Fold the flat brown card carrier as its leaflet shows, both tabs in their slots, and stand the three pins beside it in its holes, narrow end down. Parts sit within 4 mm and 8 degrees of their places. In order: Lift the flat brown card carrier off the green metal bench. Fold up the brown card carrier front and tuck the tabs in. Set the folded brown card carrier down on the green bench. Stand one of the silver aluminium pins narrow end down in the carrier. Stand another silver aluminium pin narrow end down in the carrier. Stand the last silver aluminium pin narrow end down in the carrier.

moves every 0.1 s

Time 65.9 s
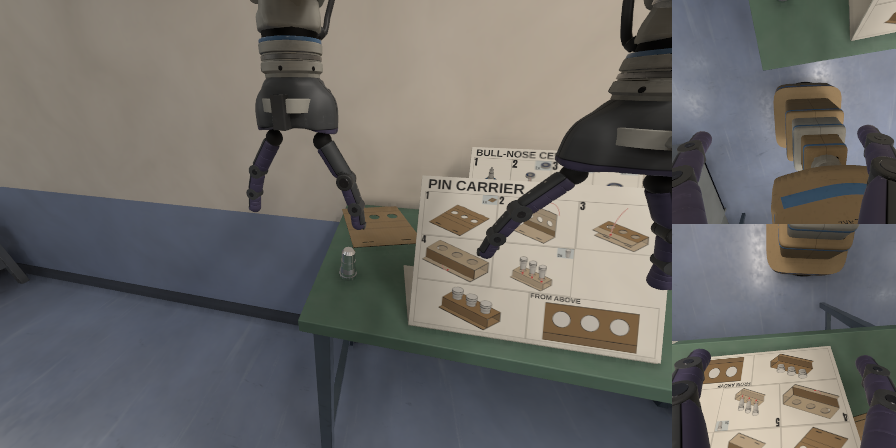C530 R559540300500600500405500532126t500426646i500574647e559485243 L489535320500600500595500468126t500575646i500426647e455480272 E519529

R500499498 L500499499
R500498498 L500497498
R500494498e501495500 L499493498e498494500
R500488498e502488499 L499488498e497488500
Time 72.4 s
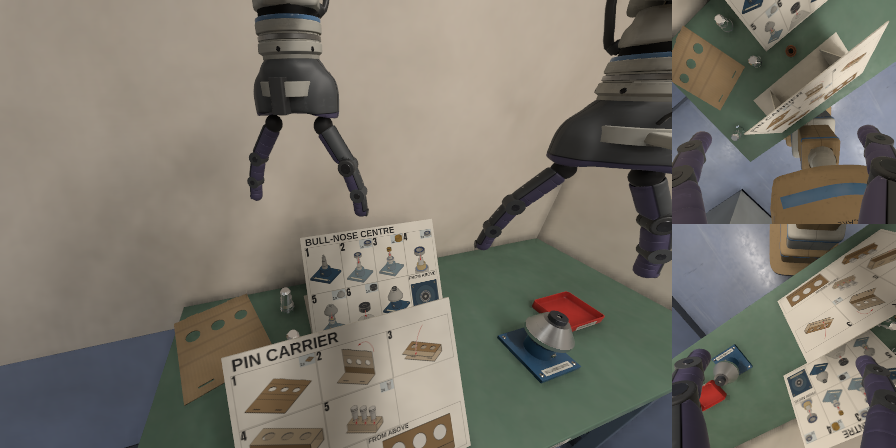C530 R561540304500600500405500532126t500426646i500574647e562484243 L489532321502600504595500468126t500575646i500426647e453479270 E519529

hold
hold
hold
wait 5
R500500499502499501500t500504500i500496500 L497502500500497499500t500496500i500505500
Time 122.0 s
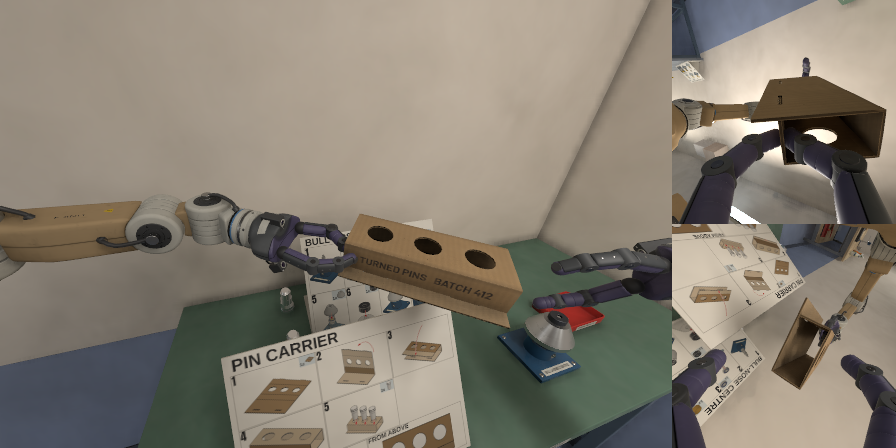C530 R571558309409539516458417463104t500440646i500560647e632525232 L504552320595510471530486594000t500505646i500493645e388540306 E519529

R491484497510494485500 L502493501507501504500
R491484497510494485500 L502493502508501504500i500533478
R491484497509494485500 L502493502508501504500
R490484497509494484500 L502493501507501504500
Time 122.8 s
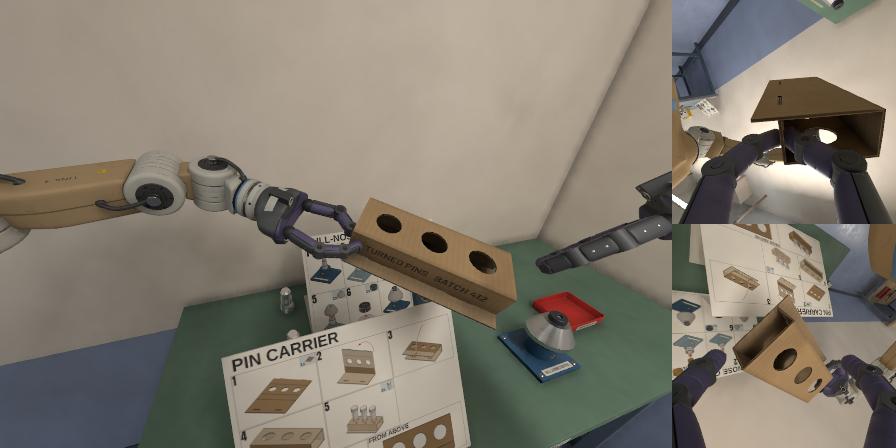C530 R564547308429568517440453436104t500440646i500560647e619502231 L506548322592525471536472589000t500505646i500493645e392531307 E519529

R485488501510494484500e478478503 L502494501507501503500
R483489501510494485500e477480504 L502495501506501503500
R482489503510494485500e475480504 L502495501505500502500
R481491504510495485500e474482505 L501496500504500502500
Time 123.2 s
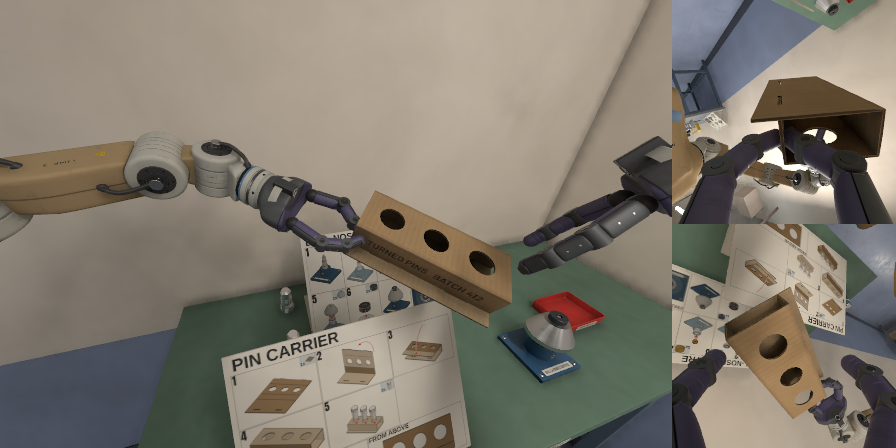C530 R559543309443579523438477425104t500440646i500560647e610493232 L507547323590532472539466586000t500505646i500493645e394527308 E519529

R479492505510495485500e474484507 L501497499
R478493505510494485500 L501498499501500501500
R479493506509494485500
R479493506510495485500e471489507
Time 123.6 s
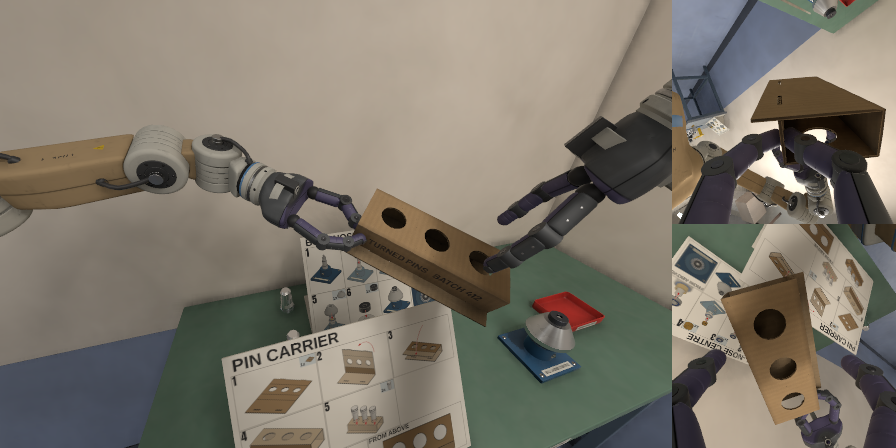C530 R550540312459586530442501418104t500440646i500560647e598486233 L507546324590535473539464585000t500505646i500493645e395526308 E519529

R478494506510495485500e471490506
R478494506510494485500
R478494506510494486500
R479496506510494487500e471494505
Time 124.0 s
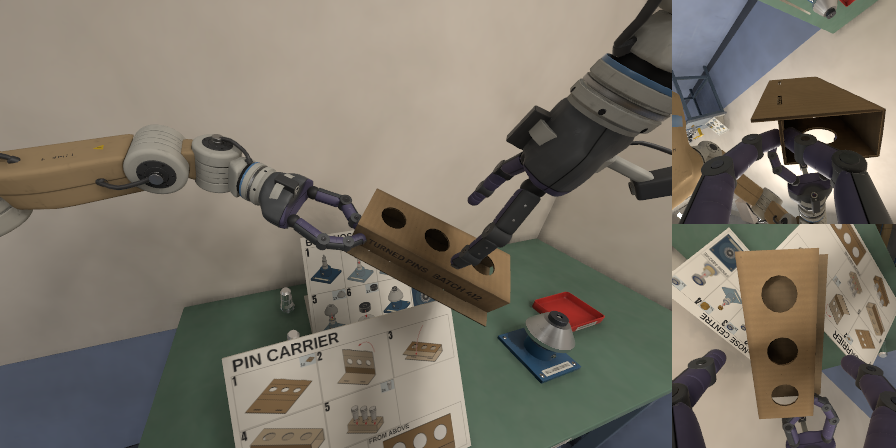C530 R540538316477588541454527416104t500440646i500560647e585482234 L507546324590534473539464585000t500505646i500493645e395526308 E519529

R486505507506496491500e482501510
R493514509
R497520510501500500500
R498521510
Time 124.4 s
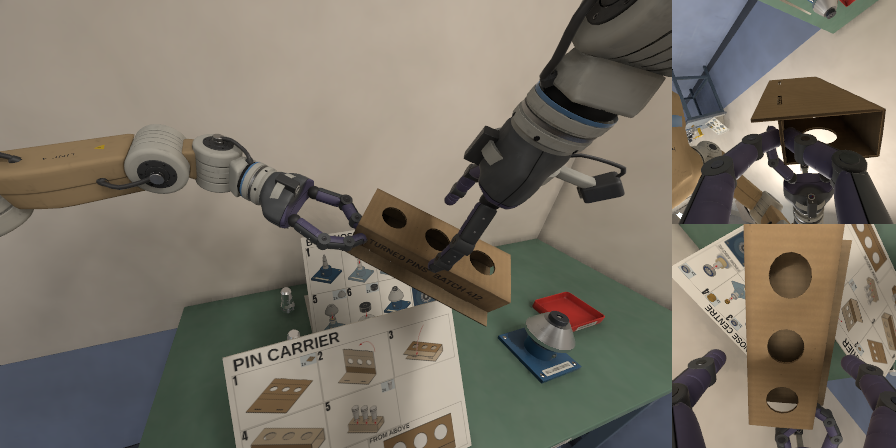C530 R536543320482587545459535416104t500440646i500560647e581483239 L508546324590535473539464585000t500505646i500493645e396526308 E519529

R497519508
R497516507
R497512504
R499507502
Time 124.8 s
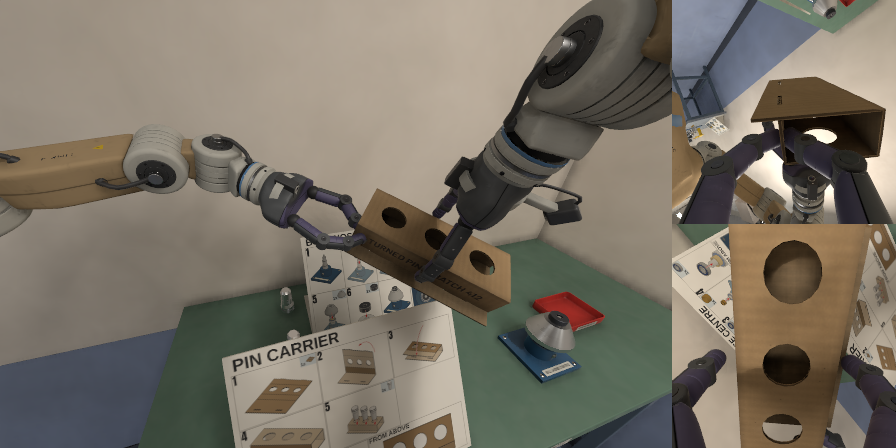C530 R534550324482587546459535416104t500440646i500560647e580485244 L508546324590534473539464585000t500505646i500493645e395526307 E519529

R501503500
hold
hold
hold
hold
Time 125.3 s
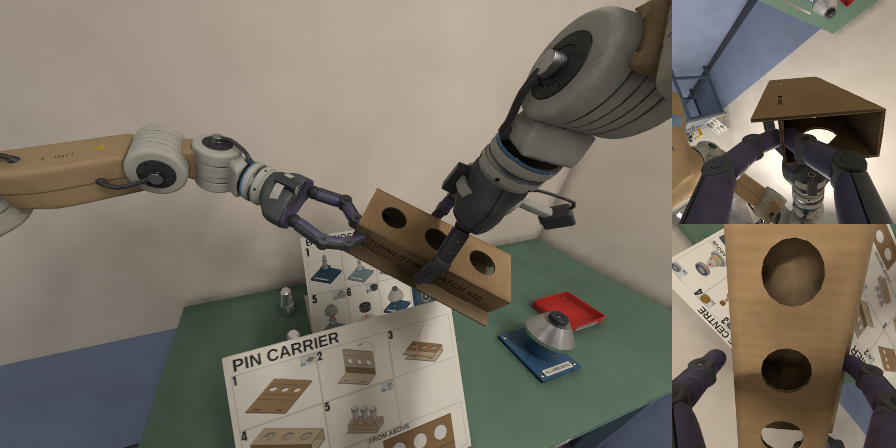C530 R534551325482587546459536416104t500440646i500560647e580486244 L508546324590534473539464585000t500505646i500493645e395526307 E519529

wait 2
L502499498
hold
R502499498
hold
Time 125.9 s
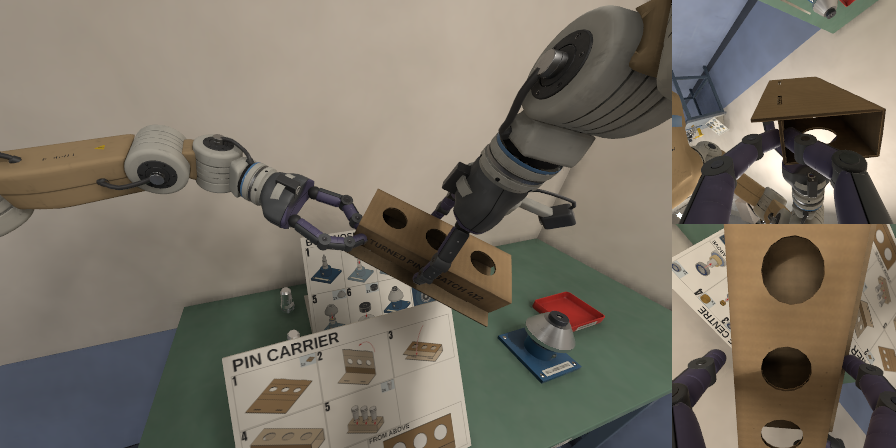C530 R534551325482587546459536416104t500440646i500560647e580486244 L508546323590534473539464585000t500505646i500493645e395526308 E519529

hold
Rt500507500i500495500
hold
Rt500505500i500495500
Ri500495500
Ri500495500
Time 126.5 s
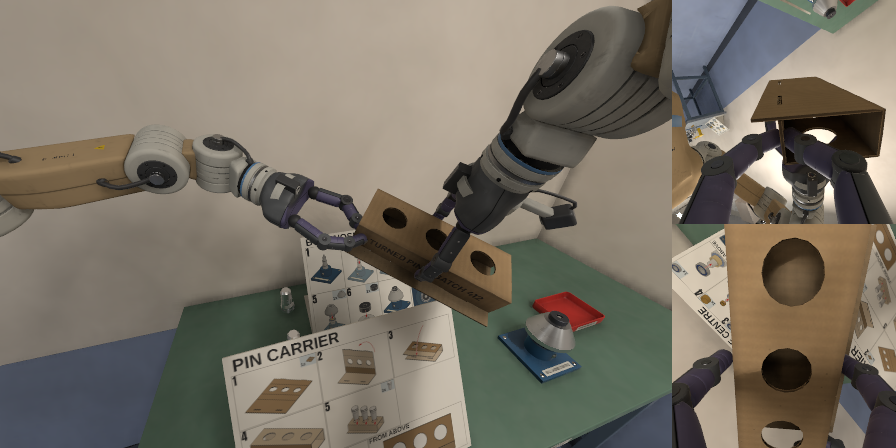C530 R535551325482587546459536416091t500446646i500553646e580486244 L508546324590534473539464585000t500505646i500493645e395526308 E519529

Rt500501500i500495500
Rt500503499i500494500
Ri500494500
Rt500503500i500494500
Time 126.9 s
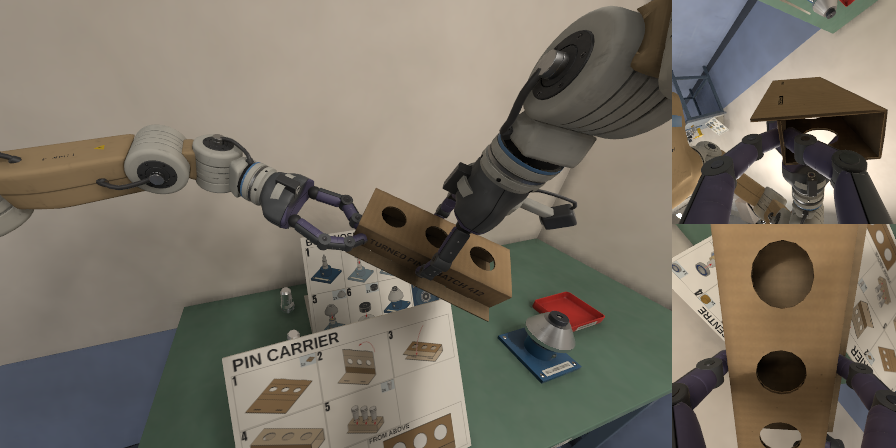C530 R535551324482587546459536416082t500449646i500548646e580486244 L508546324590534473539464585000t500505646i500492645e395526308 E519529

Rt500503500i500499500
Rt500504500
Rt500502500i500494500 L500498498500501500500
Rt500506501i500485500
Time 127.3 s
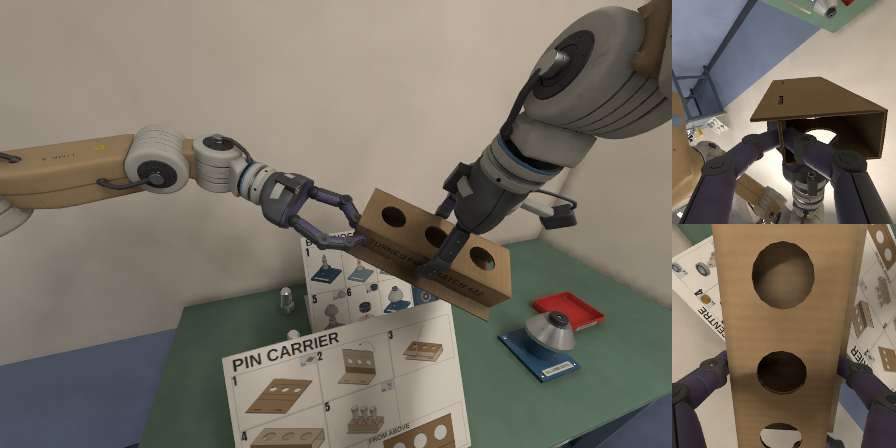C530 R535551324482587546459536416080t500450646i500547646e580486244 L508546324590534472540464585000t500505646i500492645e395526308 E519529

Rt500510500i500478498 L501499498
Rt500512500i500479498 L501499498
Rt500514499i500479497
Ri500479498
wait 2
E492506
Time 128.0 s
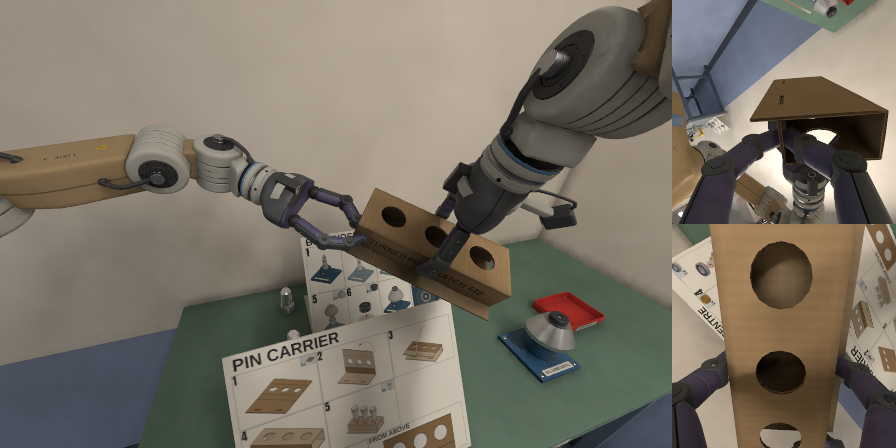C530 R534551325482587546459536416078t500451646i500546647e580486244 L508546323590534472540464584000t500505646i500492645e395526308 E519529

E471522
E447540
E435549
E444541
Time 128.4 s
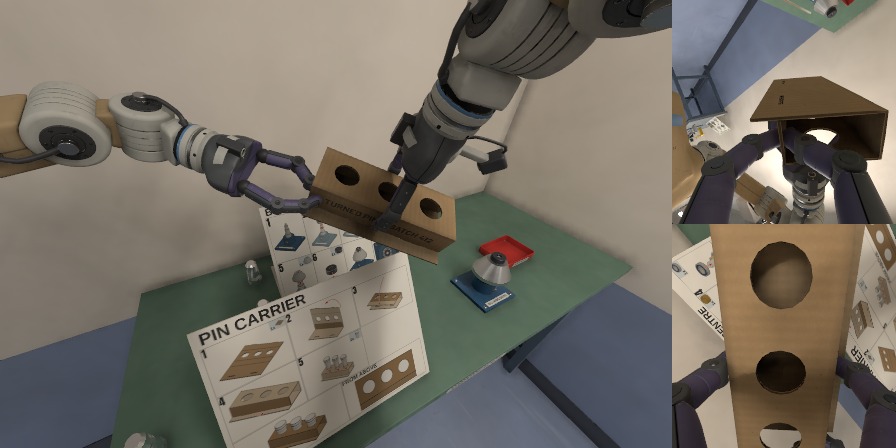C538 R514548330473587541477536409078t500451646i500546647e575482261 L488543324593534491522464591000t500505646i500492645e381522286 E508538

hold
R501498498
hold
hold
hold
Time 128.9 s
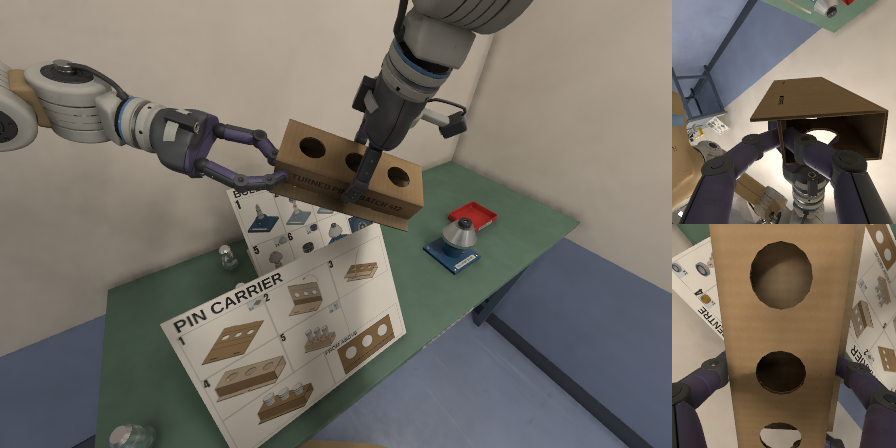C542 R506546332470587539484536408078t500451646i500546647e572481267 L480541323594534498515464592000t500506646i500492646e377521277 E503541

Lt500475484i500532478
Lt500476485i500531480
Lt500489494i500516492
Lt500501500i500499500
Lt500504500i500497500
Lt500505500i500495500
Lt500510500i500492500
Lt500508500i500493501
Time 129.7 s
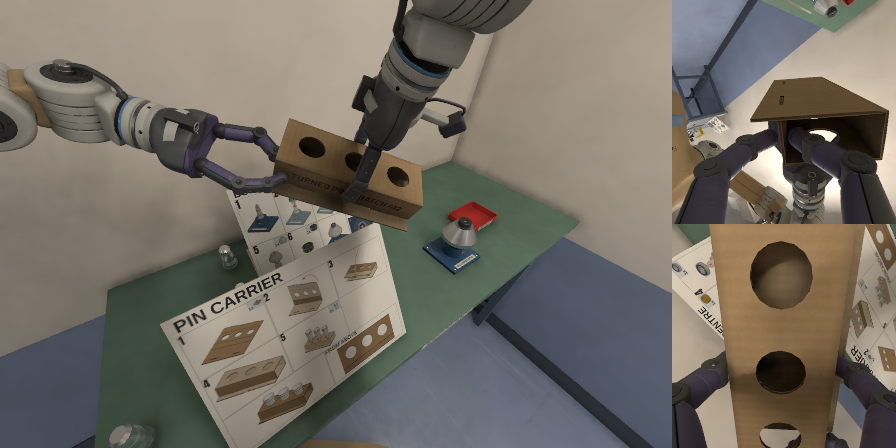C542 R506546332470587539484536408078t500451646i500546647e572481267 L480541323594534498515464592012t500514646i500486646e377521277 E503541

Lt500505500i500497501
Lt500501500
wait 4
L500498498
L498497498
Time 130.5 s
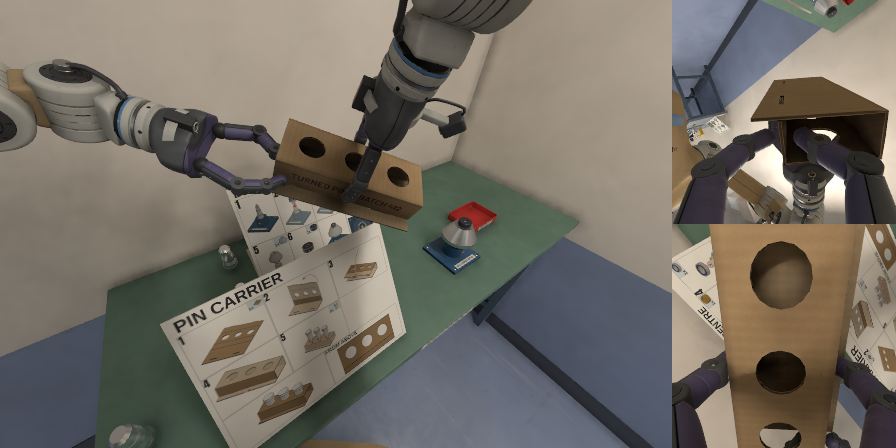C542 R506546332470587539484536408078t500451646i500546647e572481267 L480541323594534498515464592016t500517646i500484647e377521276 E503541

L493496499
L488494499
R505500499500499499500 L484492499
R512503501499498498500 L481491499t500501500i500499500
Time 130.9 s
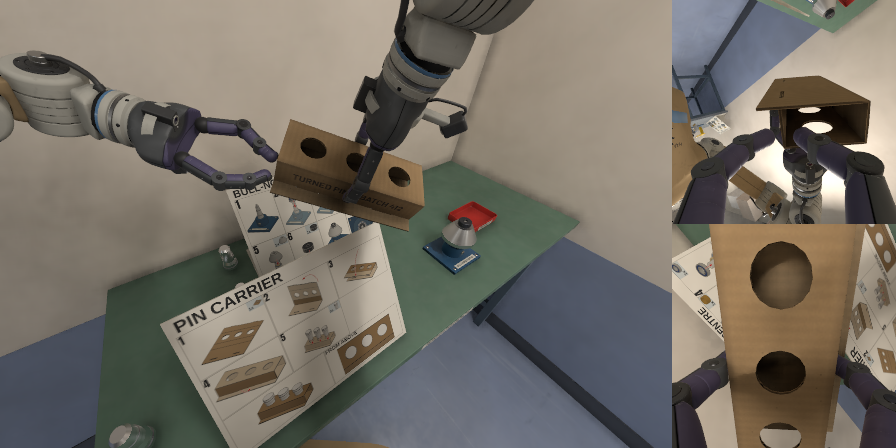C542 R507546332470587538486536408078t500451646i500546647e572481267 L474539323594534499514464592016t500517646i500484647e375521274 E503541

R525506504498495497500 L479490499t500513500i500487500
R538510506496492495500 L478490499t500525500i500475500
R547513508496490493500 L482491499t500526500i500473500
R550514509496489492500 L488494499
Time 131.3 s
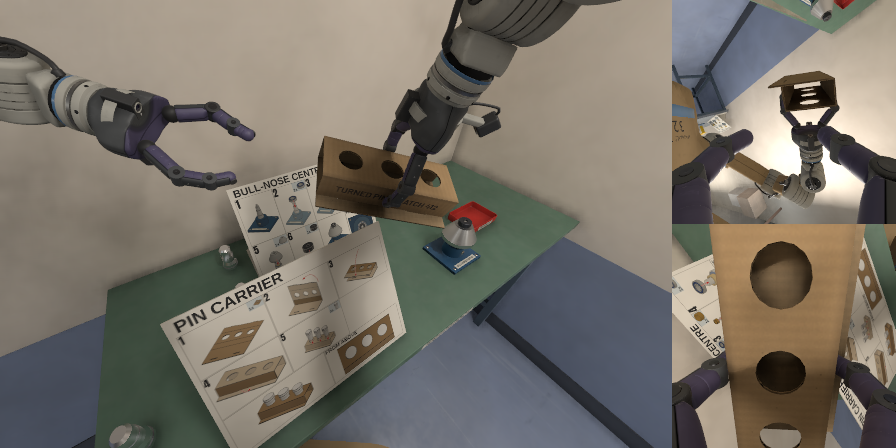C542 R523552335473591531499532405078t500451646i500546647e579483269 L465536323594534499514464592065t500542646i500461647e372522269 E503541

R551515510495489492500e515511511 L493496499
R551515510495489491500e513515515
R550517509495489491500e511517517
R548519508495488491500e508518517
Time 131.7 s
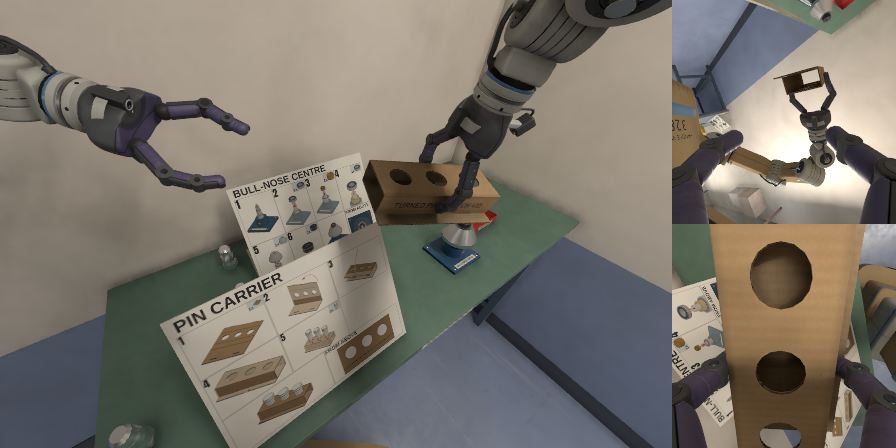C542 R543559340480596520518524405078t500451646i500546647e586488274 L464535323594534498515464592074t500546646i500455647e371522269 E503541

R544524506495489492500e506520518
R539529504496490492500e505520518
R533534501496490492500e504521518
R528539499496490492500e505524518
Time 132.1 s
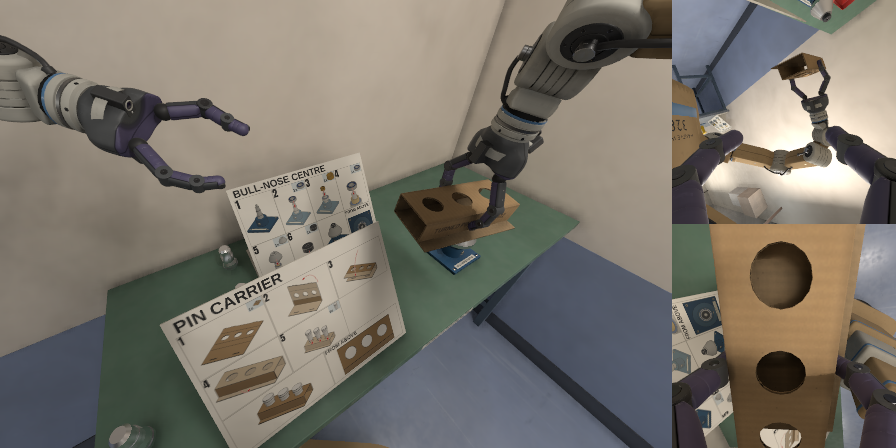C542 R559572341488599511535515408078t500451646i500546647e590496280 L464535323594534498515464592074t500546646i500455647e371522268 E503541

R523544497497491493500e505526518
R519547496497492493500e504526516
R516548496497493494500e503529516
R513546497498494495500
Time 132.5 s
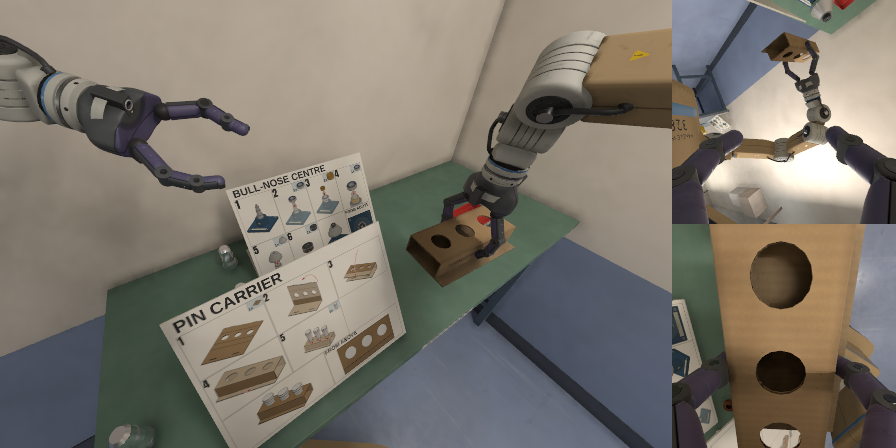C542 R566592341496600505547507412078t500451646i500546647e592506287 L464535323594534498515464592074t500546646i500455647e371521268 E503541

R509545498499495497500
R505542498499496498500e501531514
R503540499
R501540500500500499500
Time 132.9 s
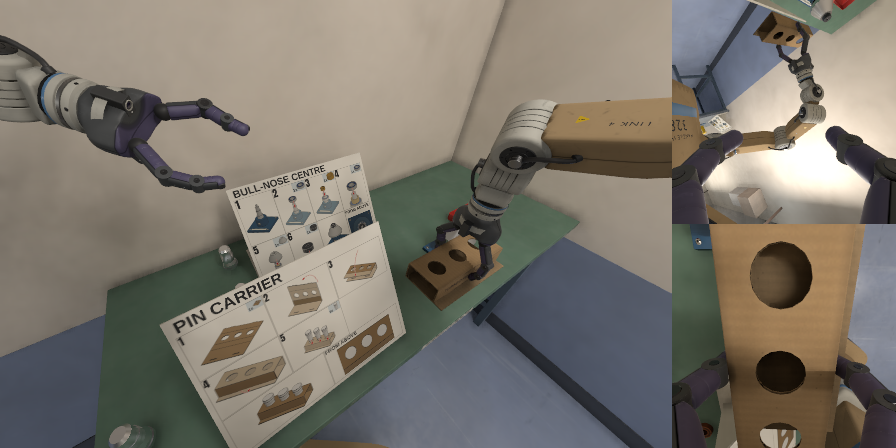C542 R568611341498600503551504414078t500451646i500546647e593519292 L464535323594534498515464592074t500546646i500455647e371522268 E503541

R499539500
R499538500
R499537501e494531508
R499535500e496530506
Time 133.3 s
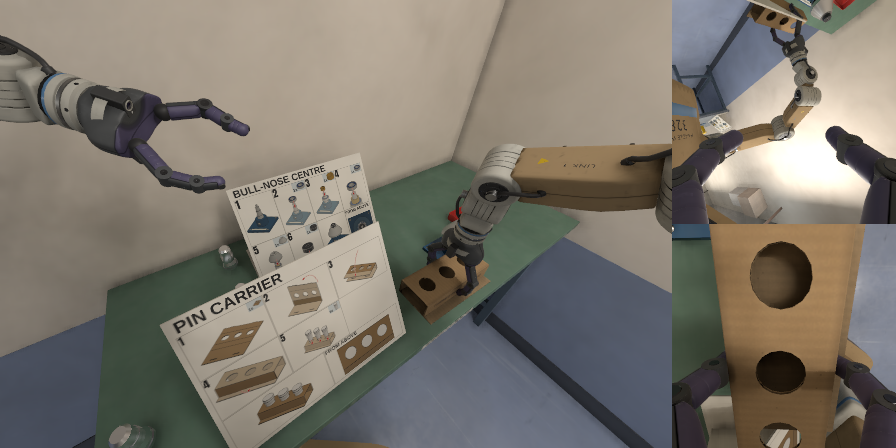C542 R567627341499600503551503414078t500451646i500546647e592530295 L464535323594534498515464592074t500546646i500455647e371522268 E503541

R499530499 Le502497501
R499521499
R500509500
hold
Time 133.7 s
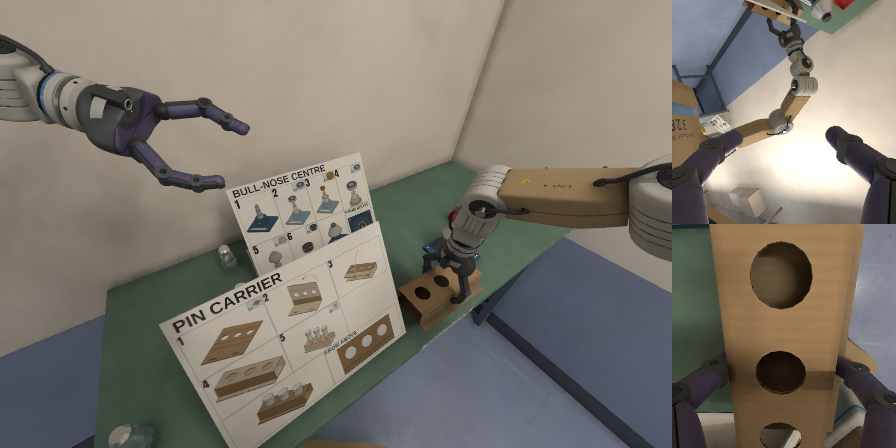C542 R567635342499600504551504414078t500451646i500546647e590537297 L464535323594534498515464592074t500546646i500455647e371521268 E503541

hold
R500499498
R499502500
R497505501
R495510503500499500500
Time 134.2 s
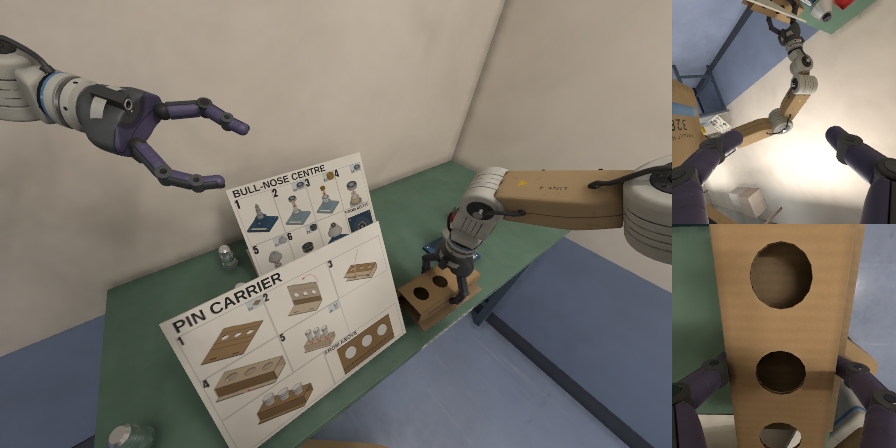C542 R566636342499600504551504414078t500451646i500546647e589538297 L464535323594534498515464592074t500546646i500455647e371521268 E503541

R493514505
R494515504
R497513502501500501500
R499511500
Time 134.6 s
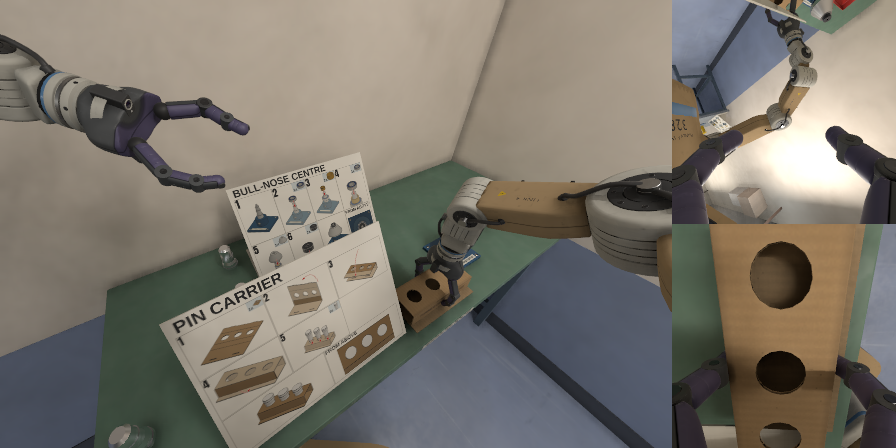C542 R564642344499600503551503414078t500451646i500546647e584543298 L464535323594534498515464592074t500546646i500455647e371521268 E503541

R501510499
R501507498e496512501
R501503498e497510501
R501501498e497507501
